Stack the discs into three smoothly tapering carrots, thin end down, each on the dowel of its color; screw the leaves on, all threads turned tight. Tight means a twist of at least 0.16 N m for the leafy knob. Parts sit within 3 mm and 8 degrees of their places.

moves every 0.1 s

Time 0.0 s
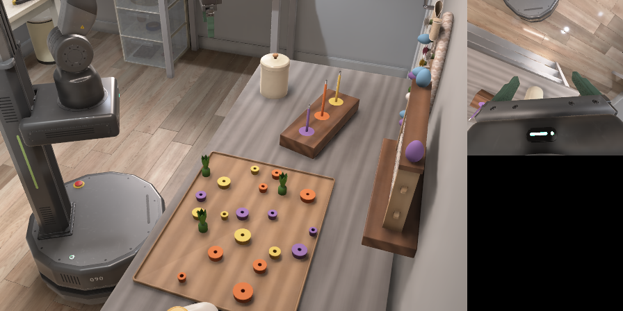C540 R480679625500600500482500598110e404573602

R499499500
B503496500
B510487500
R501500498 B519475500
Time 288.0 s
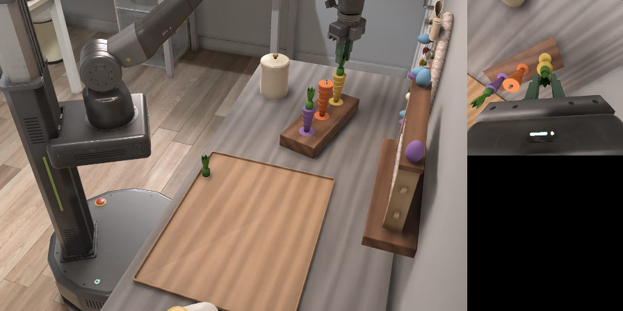C540 R585687582500600500581500558022e492617578

R499499500500500500496
hold
R499499501500500499496
hold
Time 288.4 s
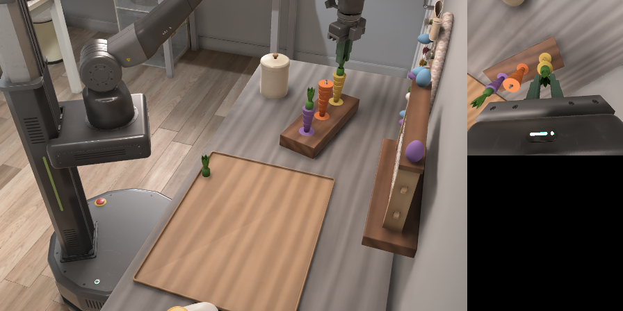C540 R585687582500600500581500558018e492617578

R499499500500502500496
R499499500500513500500
R499499500500527500500
R499500501500538500505
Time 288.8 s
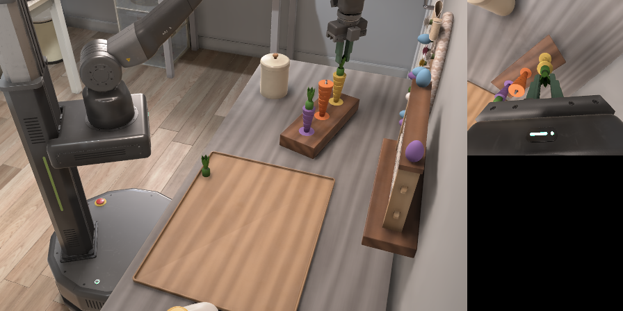C540 R584687582500600500595500533018e492617578

R499500501500544500500
R499500501500546500500
R499500501500547500500
R500500501500548500500
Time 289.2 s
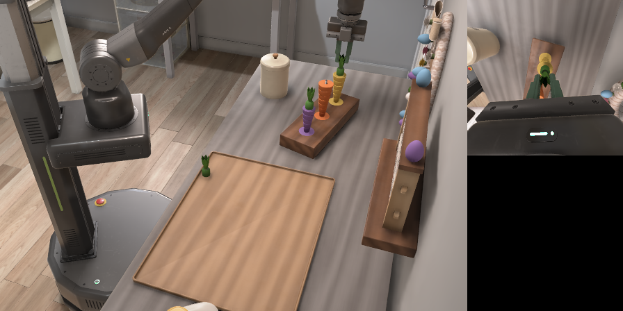C540 R584687582500600500593500463018e492617578

R500500501500547500500
R500500501500543499500
R500500500500539499500
R499500500500532500505
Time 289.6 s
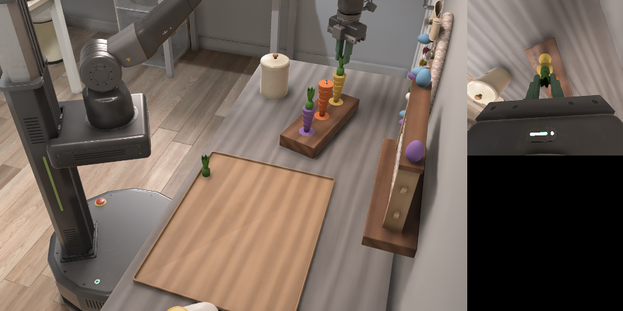C540 R585687582500600500556500417021e492617578

R499500499500523500505
R499500500500513500505
R499500500500506500500
hold
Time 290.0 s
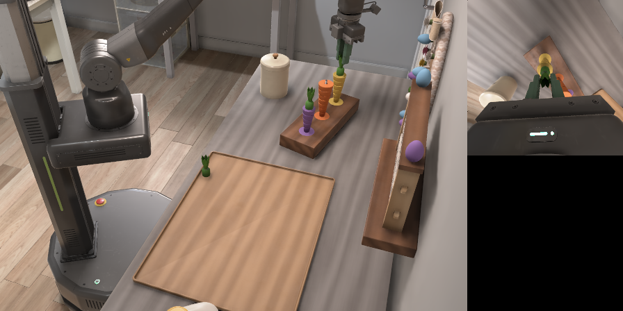C540 R585687582500600500542500409021e492617578

hold
hold
hold
R498500499500501500529
hold
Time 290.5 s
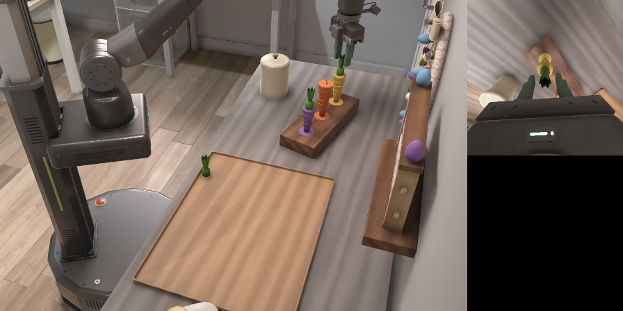C540 R584687582500600500541500409050e492617578

R499498500
hold
hold
hold
R498490499500499500500
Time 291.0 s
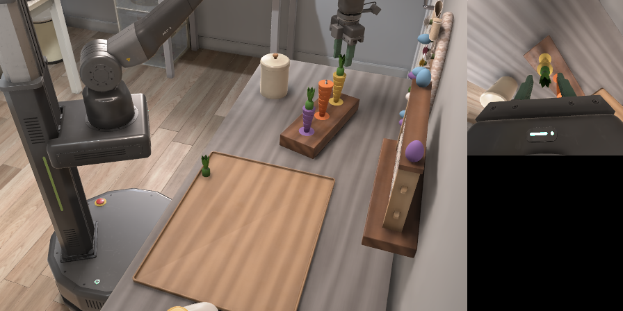C540 R585687582500600500541500409050e492617578

R495480497500497500493
R486476490500492500500
R475479482500485500500
R465489475500478500500
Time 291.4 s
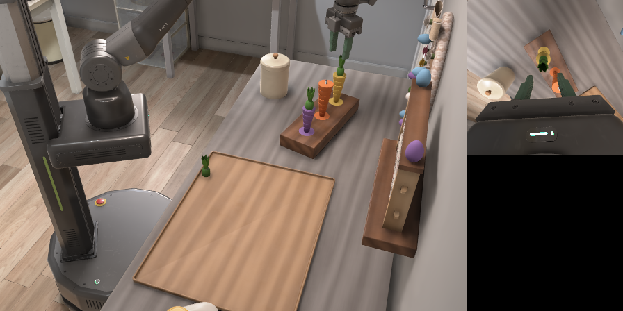C540 R579678578500600500553500415044e487608576

R460500471500474500500
R458506469500473500500
R457507470500473500500
R457507470500473500500
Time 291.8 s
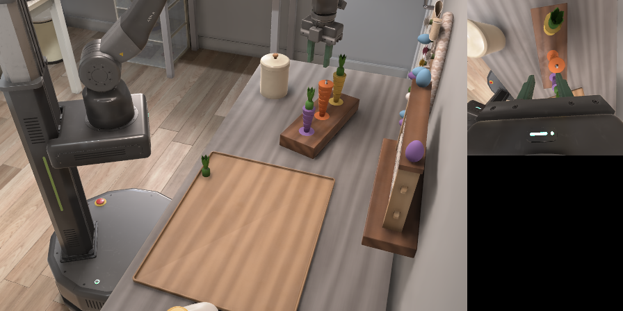C540 R561680564500600500582500443043e472592568

R457507470500473500500
R458509469500473501500
R458511470500473501500
R459513470500473500500
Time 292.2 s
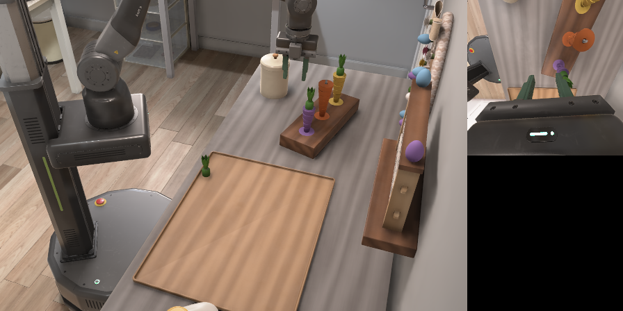C540 R542685551500600500598500481043e460584562

R459515471499474500500
R459516471499474500500
R460517471500474500500
R460517471500474501500
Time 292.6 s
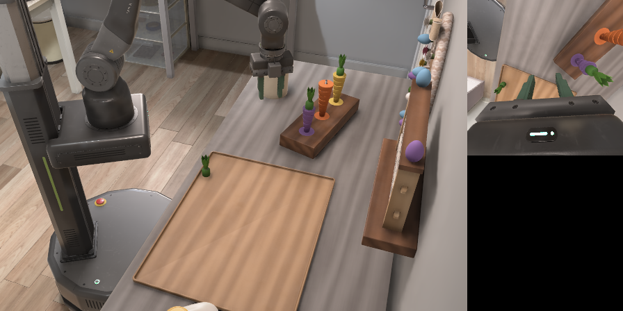C540 R525692537501600500598499521043e452579557

R460517471499474501500
R459517471499474500500
R459517472500474500500
R460517472500474500500
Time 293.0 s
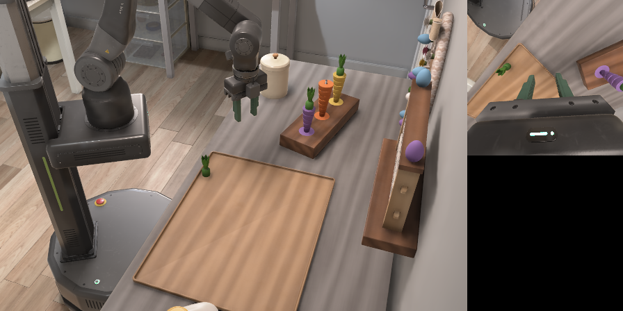C540 R507700524500600500582499558043e446576551

R460517471500474500500
R459517471499474500500
R460517472499474501500
R466517476499478501500
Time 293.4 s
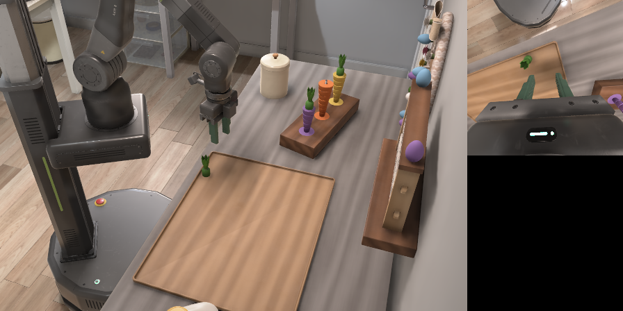C540 R489708511500600500553499585043e443576545

R473517481500482500500
R481514488500488500500
R489510493499493500500
R495505497499496500500
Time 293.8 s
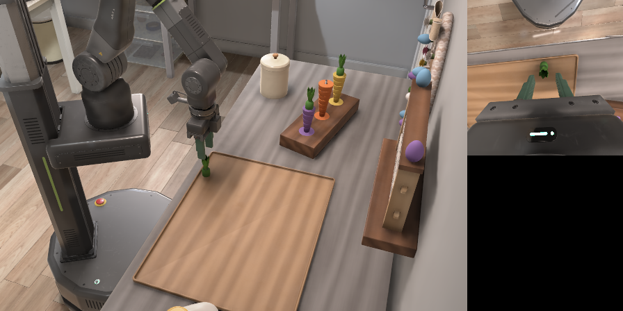C540 R481714505501600500535499594043e445577539

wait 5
R500500501
hold
R500500501
hold
hold
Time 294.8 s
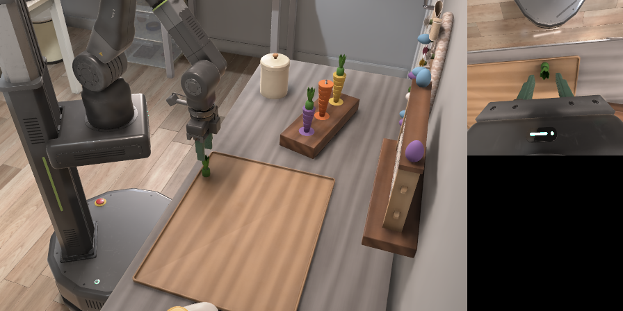C540 R480715505500600500534500594043e445578539

R499506500
R499514500
R499524501
R499532501
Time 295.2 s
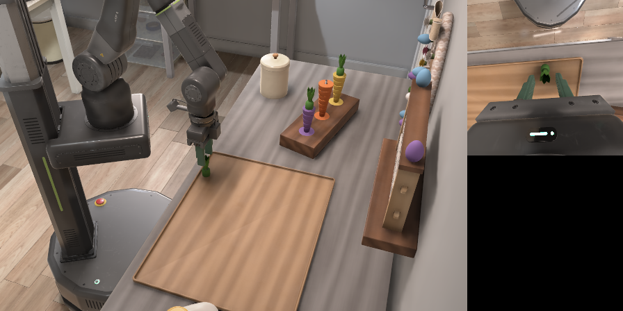C540 R480721505500600500534500594043e451581536

R500530501
R500523500
R499515500
R499509501
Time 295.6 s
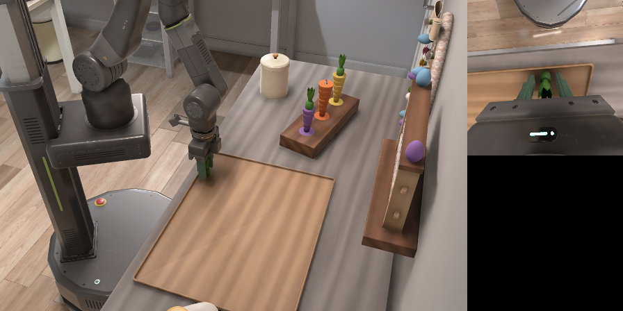C540 R480732504500600500534500594043e460587532

hold
hold
R499499500500500500460
R499499500500500500460
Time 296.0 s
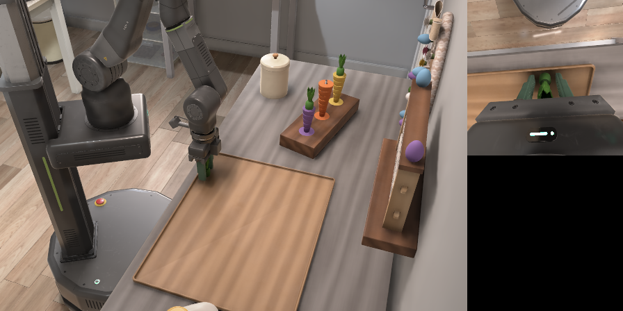C540 R480733505500600500534500594043e461588532

R500500501500500500460
R500500501500500500472
hold
hold
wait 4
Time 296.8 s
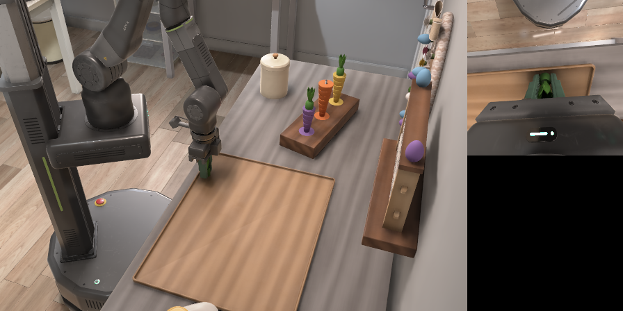C540 R480733505500600500534500594022e461588532

R500490501
R501478501500499500500
R503467503500496500500
R509461507500490500500
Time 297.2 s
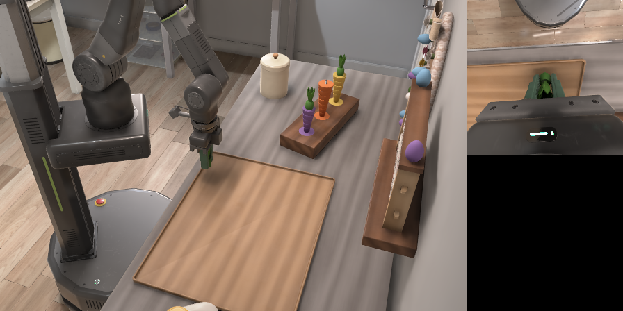C540 R482722505500600500529500596022e454583535

R520464514499479500500
R530471521500469500500
R535476524500464500500
R537478523500463500500
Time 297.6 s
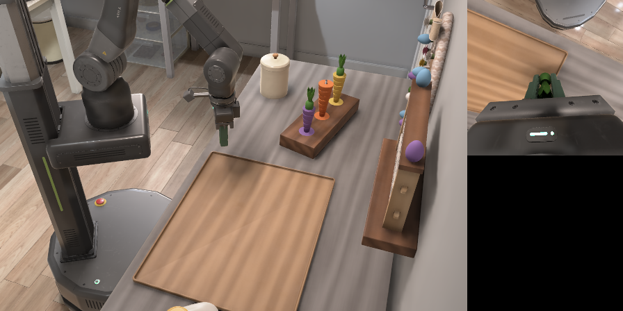C540 R495710514500600500482500598022e448578545

R537479523500463500500
R536479523500464500500
R536479524501464500500
R536479524501463500500
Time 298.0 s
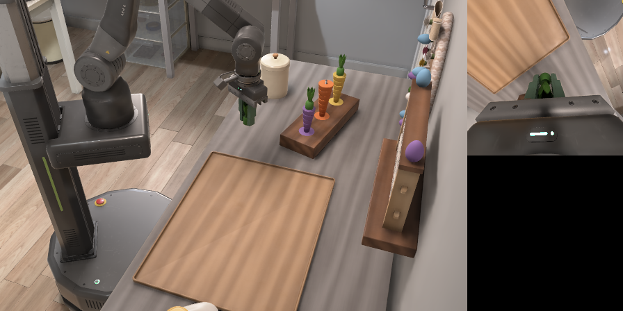C540 R512701525499600500432500573022e450578551

R536479523500463500500
R536479523500463499500
R535479523500463499500
R535479523500463500500
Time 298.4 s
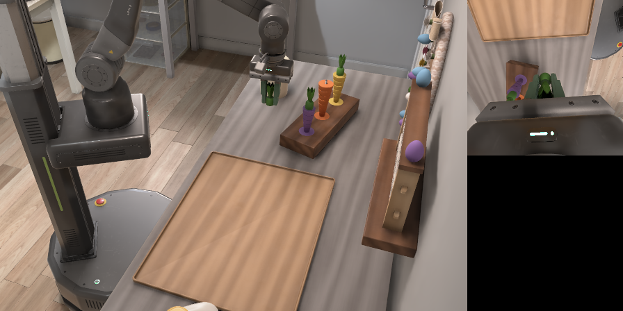C540 R526692534500600499405500531022e454580555

R536479524501463500500
R536480523501463500500
R535482523500464499500
R535486523500464499500
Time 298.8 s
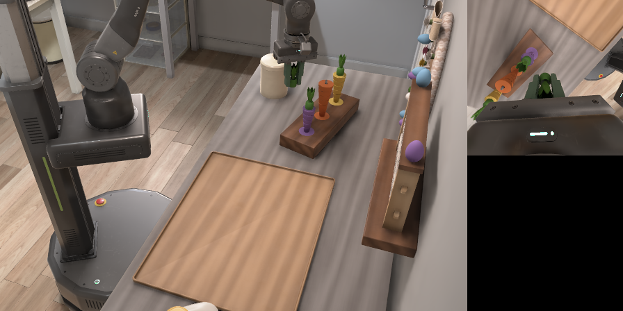C540 R545683545500600500405500468022e461584560

R536491523500463500500
R536495523500463500500
R536498523501463499500
R534501523501464499500
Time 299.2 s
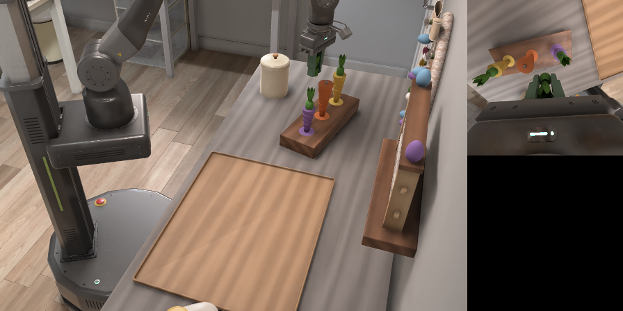C540 R561681556500600500438500422022e472592564

R530508520500469500500
R523513515500475500500
R514514509500485499500
R506512504500493499500
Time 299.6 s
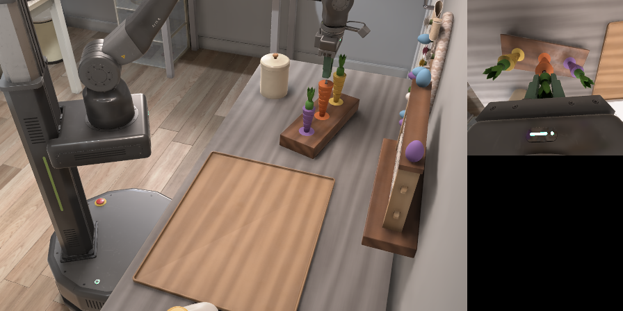C540 R570687562500600500465500406022e481601568

R501507501
hold
hold
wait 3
R498499500
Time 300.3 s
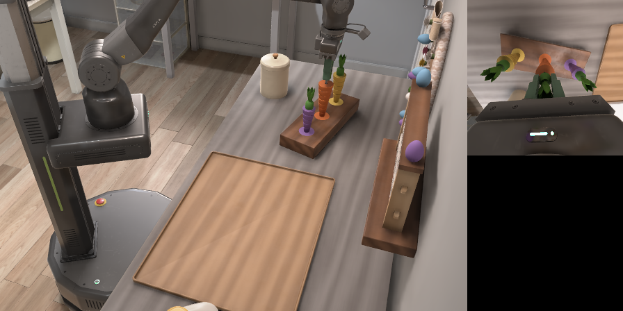C540 R570689562500600500466500406022e482601568

hold
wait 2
R499500500
R499502500
R499503500500499500500
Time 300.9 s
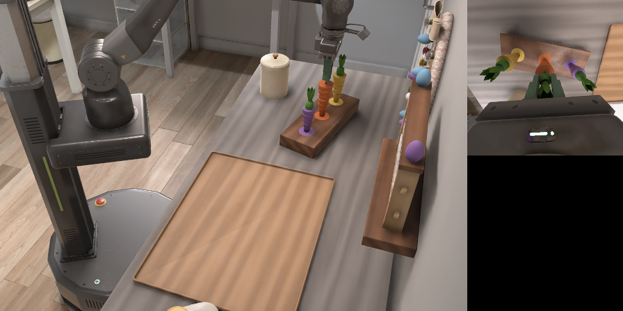C540 R570689562500600500466500406022e482601568

R499504500500497500500
R499503500500493500500
R499502500500489500500
R499501500500488500500
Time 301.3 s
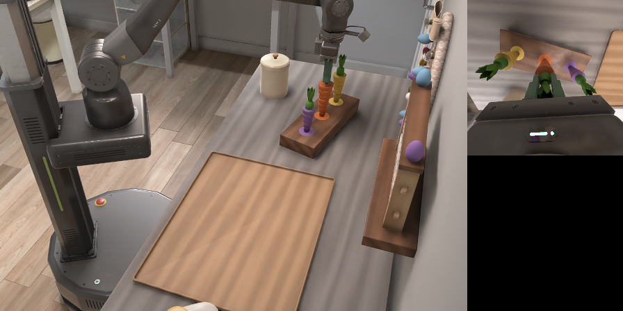C540 R570691562500600500476500403022e482602568

R499501500500488500500
R499500500500492500500
hold
hold
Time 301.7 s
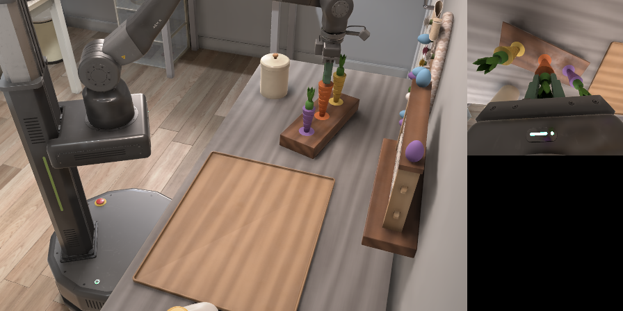C540 R570691562500600500487500401022e483602568

R499502500500508499500
R499504500500517499500
R499502500500528500500
R499501500501539500500
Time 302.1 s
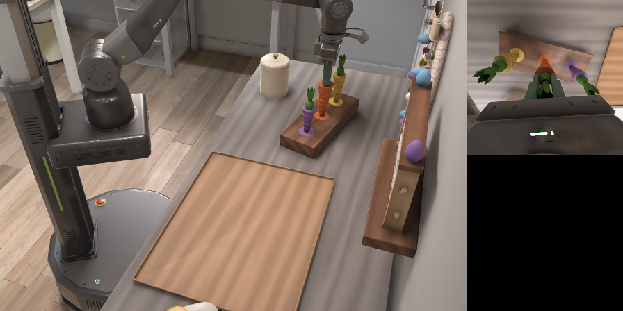C540 R570692562500600500463500407022e483602568

R499501500500546500500
R499501500500549500500
R499501500500551500500
R499501500500552500500
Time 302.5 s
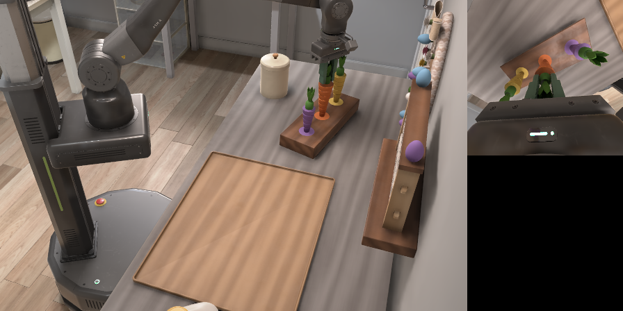C540 R570692562500600500410500456022e483602568

R499501500500551500500
R499501500500551500500
R499501500500551500500
R499501500500551500500
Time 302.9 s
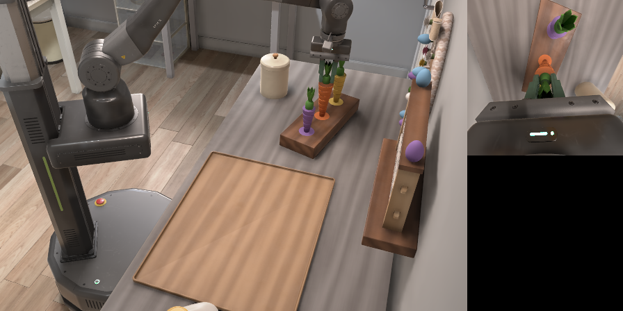C540 R570692562500600500405500532022e483602568

R499501500500552500500
R499501500500549499500
R499501500500537500500
R499501500500524500500
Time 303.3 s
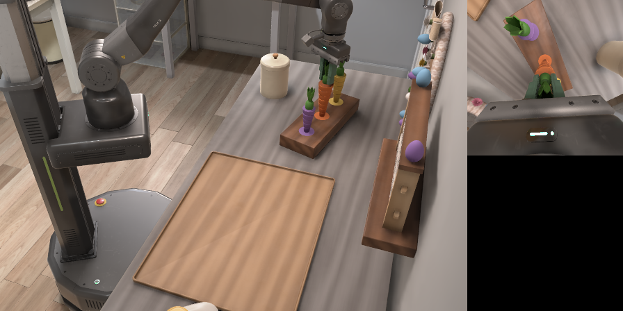C540 R570692562500600500448500585022e483602568

R499501500500518500500
R499501500500517500500
R499501500500517500500
R499501500500517500500
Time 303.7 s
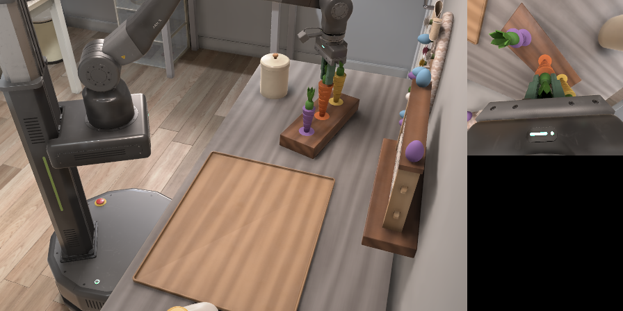C540 R570692562500600500473500596022e483602568

R499501500500517500500
R499501500500517500500
R499501500500517500500
R499501500500517500500
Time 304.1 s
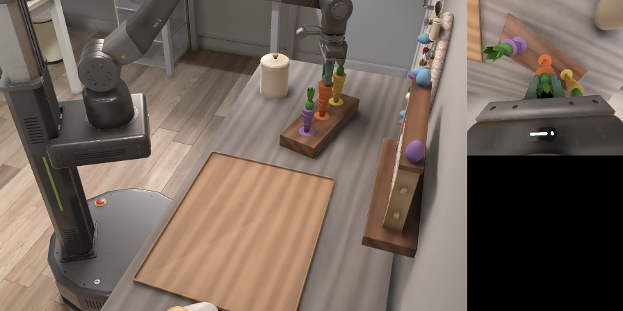C540 R570692562500600500499500600022e483602568

R499501500500517500500
R499501500500519500500
R499501500500531500500
R499501500500544500500
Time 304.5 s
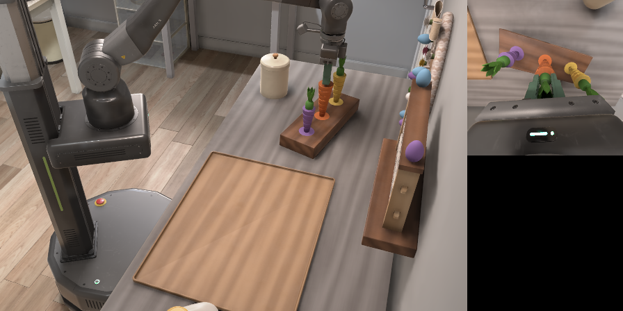C540 R570692562500600500533500594022e483602568

R499501500500550500500
R499501500500551500500
R499501499500551500500
R499501499500552500500
